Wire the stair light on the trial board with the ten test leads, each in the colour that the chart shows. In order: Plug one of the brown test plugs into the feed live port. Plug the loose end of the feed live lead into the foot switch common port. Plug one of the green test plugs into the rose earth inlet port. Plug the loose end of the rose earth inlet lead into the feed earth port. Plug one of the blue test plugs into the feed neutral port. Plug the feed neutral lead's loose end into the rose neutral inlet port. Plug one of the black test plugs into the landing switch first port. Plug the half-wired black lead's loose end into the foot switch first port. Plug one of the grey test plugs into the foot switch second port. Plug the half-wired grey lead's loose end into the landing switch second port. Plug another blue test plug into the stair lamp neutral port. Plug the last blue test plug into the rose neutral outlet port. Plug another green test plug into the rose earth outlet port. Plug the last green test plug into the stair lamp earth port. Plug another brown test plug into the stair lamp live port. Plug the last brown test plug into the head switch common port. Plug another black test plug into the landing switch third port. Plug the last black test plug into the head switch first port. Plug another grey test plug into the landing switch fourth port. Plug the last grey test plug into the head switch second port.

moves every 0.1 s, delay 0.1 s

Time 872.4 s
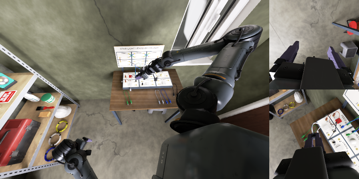C557 R504645374439577519530500595012e607550341 L418681248500600500536500593094e480647186 E431557

hold
hold
hold
hold
hold
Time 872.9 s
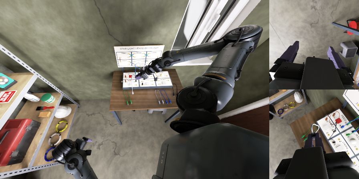C557 R504645374439577519530500595012e607550341 L418681248500600500536500593094e480647186 E431557

hold
hold
hold
hold
hold
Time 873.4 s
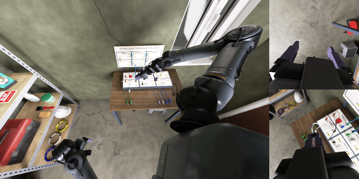C557 R504645374439577519530500595012e607550341 L418681248500600500536500593094e480647186 E431557

hold
hold
hold
hold
hold
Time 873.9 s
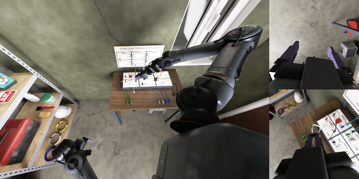C557 R504645374439577519530500595012e607550341 L418681248500600500536500593094e480647186 E431557

hold
hold
hold
hold
hold
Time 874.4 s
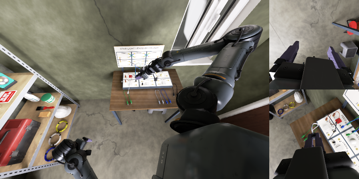C557 R504645374439577519530500595012e607550341 L418681248500600500536500593094e480647186 E431557

hold
hold
hold
hold
hold
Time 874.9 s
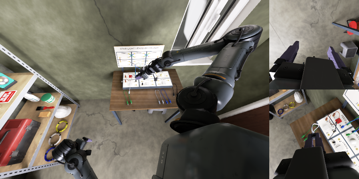C557 R504645374439577519530500595012e607550341 L418681248500600500536500593094e480647186 E431557

R500513503501500502500
R500527507501500503500
R500535509501501503500
R500538511501502502500
R498539513501505501500
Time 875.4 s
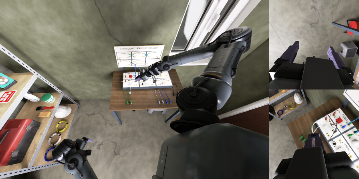C557 R504657377437575521531500595012e602555347 L418681248500600500536500593094e480647186 E431557

R496540516500508501500
R492542523501509504500
R489544529503508508500
R489543531505507511500
R493539529507508512500
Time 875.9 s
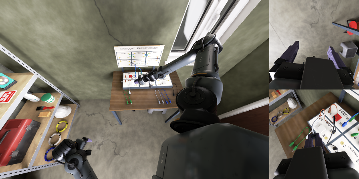C557 R500680389434568531543501590012e584571358 L418681248500600500536500593094e480647186 E431557

R506531522505511508500
R518524514503514503500
R518520508501511501500
R510517503500506500500
R504510501
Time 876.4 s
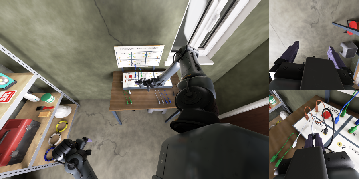C557 R505695398435559548559500581012e573583361 L418682248500600500536500593094e480647186 E431557

R501503500500501500500
hold
hold
hold
R499504500
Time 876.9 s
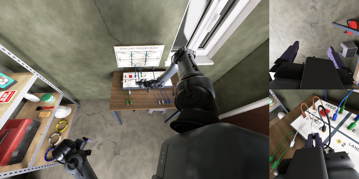C557 R505697398436559549560500580012e572583361 L418681248500600500536500593094e480647186 E431557

R499508501
R500509500
R501507500
R500505500
R500503500500500500500
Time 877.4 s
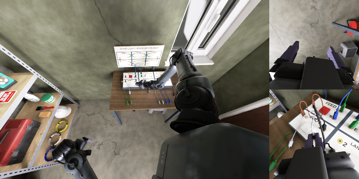C557 R505700399436559549560500580012e570587361 L418682248500600500536500593094e480647186 E431557

hold
hold
R500505500
R500510500
R499512500
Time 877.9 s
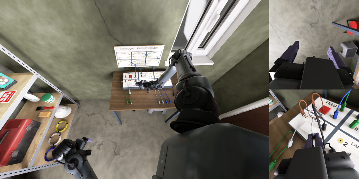C557 R505702399435558549560500580012e569588360 L418682248500600500536500593094e480647186 E431557

R499513500
R500511500
hold
R500507499
R500503499
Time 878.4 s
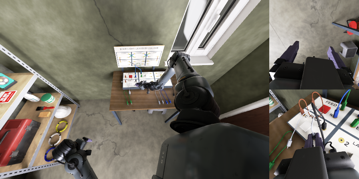C557 R505702399434557550560500580012e568590360 L418682249500600500536500593094e480647186 E431557

R499502499
hold
hold
hold
hold
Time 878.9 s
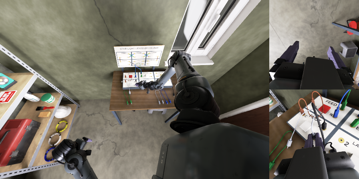C557 R505702399435558549561500580012e568589360 L418681248500600500536500593094e480647186 E431557

R500502499499500499510
R500502499499500499509
hold
hold
R502498499
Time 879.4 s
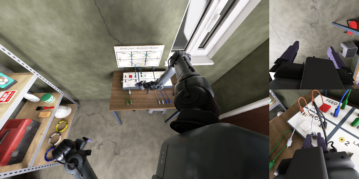C557 R505703398436559549561500580021e568589360 L418681248500600500536500593094e480647186 E431557

R509489494
R513482489498502499507
R508480486492506495500
R499481486485509491500
R489484488481511489500
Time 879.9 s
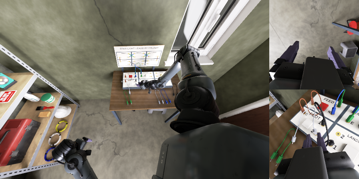C557 R508694393444569546567505574025e578577360 L418681248500600500536500593094e480647186 E431557

R484489489479512488500
R482494490479513487500
R482497492479513486500
R482500492478513486500
R482504492478514486500
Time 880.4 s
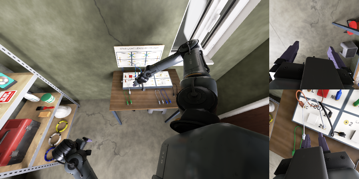C557 R499691387472593524584512553028e574575361 L418681248500600500536500593094e480647186 E431557

R482508492479514486500
R481510491479514486500e444515506
R482512491478514486500e440516501
R482511492480513487500
R486513492482511489500
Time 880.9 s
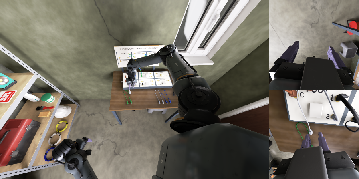C557 R490697383499599488597504525028e544585363 L418681248500600500536500593094e480647186 E431557

R488510493486509492500
R494505497493505495500
hold
R501500501
hold
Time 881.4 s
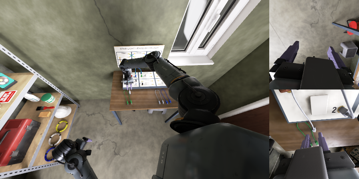C557 R487699381505597475599499517028e531590359 L418682248500600500536500593094e480647186 E431557

R499503499501501499500
R500513496504503496500
R500522494506505493500
R500523493505505493500
R500519495504504495500
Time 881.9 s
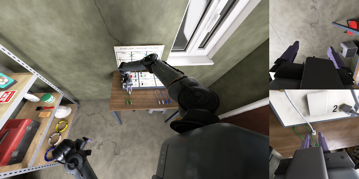C557 R486708378513597481599489510028e526594357 L418681248500600500536500593094e480647186 E431557

R502515497
R502512498
hold
hold
R500500500500500500472
